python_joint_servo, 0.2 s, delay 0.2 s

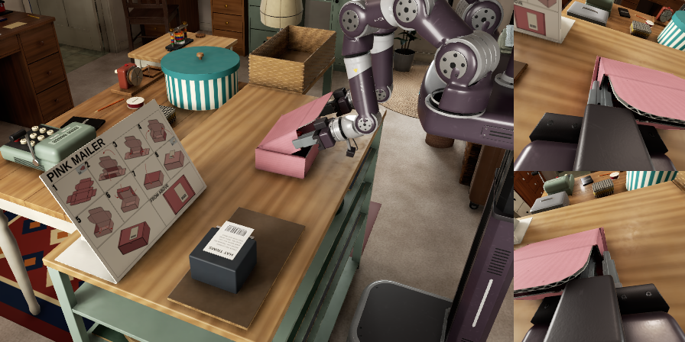R joints -17 37 75 75 13 -68 4, 473 -108 978, 87 6 -49, 4 -100 -4, 16. L joints -24 57 41 102 24 -79 12, 460 109 978, 87 5 -49, 8 -100 4, 2. Torso joints 903. Base. Camera 57 1255 1689, 35 -75 -56, -91 -42 0
right.servo_j([-0.305, 0.642, 1.317, 1.315, 0.226, -1.189, 0.076])
right.gripper.move(0.016)
left.servo_j([-0.417, 1.000, 0.715, 1.780, 0.419, -1.375, 0.204])
left.gripper.move(0.002)
torso.move(0.903)
base.move(0.000, 0.000, 0.000)

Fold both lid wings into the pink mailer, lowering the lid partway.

right.servo_j([-0.086, 0.487, 1.384, 1.484, 0.017, -1.265, 0.034])
left.servo_j([-0.417, 1.001, 0.713, 1.777, 0.418, -1.369, 0.202])
left.gripper.move(0.000)
